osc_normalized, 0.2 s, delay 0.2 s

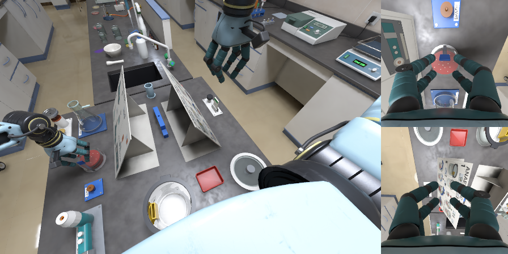R 389 -271 1311, 0 0 -100, 0 100 0, 21, tips 19 -18 131, 19 19 131, -19 19 131, -19 -19 131. L 520 254 1010, -1 0 -100, 8 100 0, 32, tips 19 24 131, 19 -24 131, -19 -24 131, -19 24 131. Base. Camera 119 -33 1543, 52 -26 -82, -45 -89 0

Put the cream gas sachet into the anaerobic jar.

[0.000, 0.000, 0.000, 0.000, 0.000, 0.000, 0.62, 0.000, 0.000, 0.000, 0.000, 0.000, 0.000, 0.000, 0.000, 0.000, 0.000, 0.000, 0.000, 0.000, 0.000, 0.000, 0.000, 0.000, 0.000, 0.58, 0.000, -0.045, 0.000, 0.000, 0.040, 0.000, 0.000, 0.046, 0.000, 0.000, -0.037, -0.003, 0.000, 0.000, 0.000]
